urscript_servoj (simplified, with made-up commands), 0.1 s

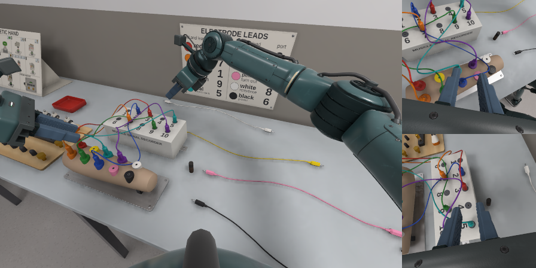R joints 87 6 -78 53 99 -59 -28, 630 91 196, 24 64 -73, 94 -35 0, 24. L joints 93 90 -85 119 115 -59 -30, 417 292 213, 38 -56 -74, -82 -57 1, 28. Torso joints 329. Base. Head 0 42. Camera 112 -1 484, 74 0 -67, 0 -100 0
right: servoj([1.5155, 0.1036, -1.3565, 0.9235, 1.7246, -1.0212, -0.4809])
right: rq_move(200)
left: servoj([1.6238, 1.5690, -1.4817, 2.0794, 2.0005, -1.0366, -0.5278])
left: rq_move(191)
set_torso([0.329])
set_base([0.000, 0.000, 0.0000])
set_head([0.0008, 0.7340])

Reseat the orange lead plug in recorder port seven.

right: servoj([1.5160, 0.1052, -1.3574, 0.9271, 1.7233, -1.0207, -0.4777])
left: servoj([1.6242, 1.5700, -1.4814, 2.0806, 2.0013, -1.0365, -0.5282])
set_base([0.010, 0.015, 0.0915])
